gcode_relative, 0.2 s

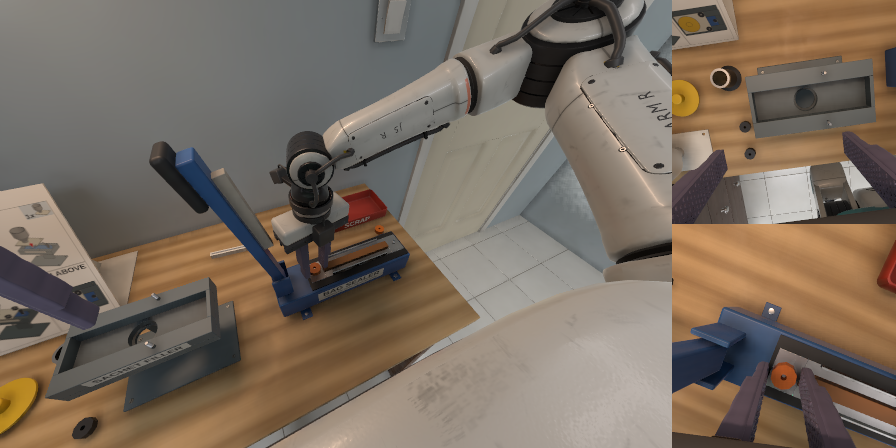R 406 -98 94, 0 5 -100, 23 -97 -5, 35. L 340 250 272, 0 0 -100, 0 -100 0, 128. Base. Head -24 47. Camera 143 -33 517, 62 -28 -73, -41 -91 0

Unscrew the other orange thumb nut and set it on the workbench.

T1 G91 G1 X-0.1 Y-0.2 Z0.5 A-0.2 B1.0 C-23.8 S34.3
